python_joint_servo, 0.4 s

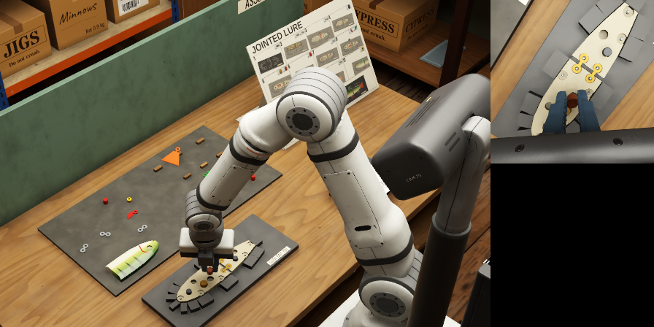R joints -22 22 131 -27 26 96, 447 107 68, 13 -17 -98, -77 -64 1, 13. Torso joints 471. Base. Camera -351 843 1312, 52 -55 -66, -73 -69 0
arm.servo_j([-0.382, 0.380, 2.287, -0.474, 0.461, 1.681])
arm.gripper.move(0.013)
torso.move(0.471)
base.move(0.000, 0.000, 0.000)

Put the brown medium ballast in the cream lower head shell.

arm.servo_j([-0.299, 0.417, 2.211, -0.107, 0.558, 1.269])
arm.gripper.move(0.009)
